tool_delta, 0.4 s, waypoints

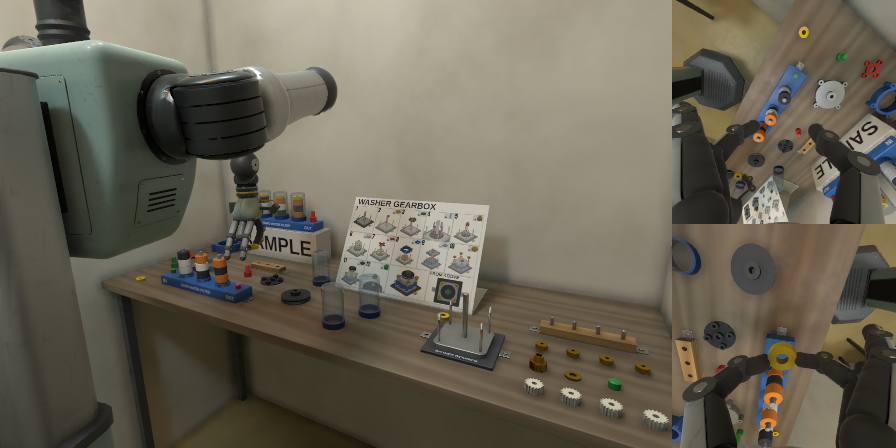R -247 306 1056, 1 100 -2, -30 -2 -95, 25, tips 0 -24 128, 23 90 139, 0 18 131, -23 90 139. L -539 144 1212, 0 100 -1, 6 1 100, 56, tips 0 38 145, 23 -98 133, 0 -36 146, -23 -103 129. Base. Camera 1291, -1 22 97, 100 3 0

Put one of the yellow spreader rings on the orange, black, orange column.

R501500500500500500486t500503499i500500500m500496498r500501500 L499499500500501499501t500501500i500496496m500500500r500499500 B514557565
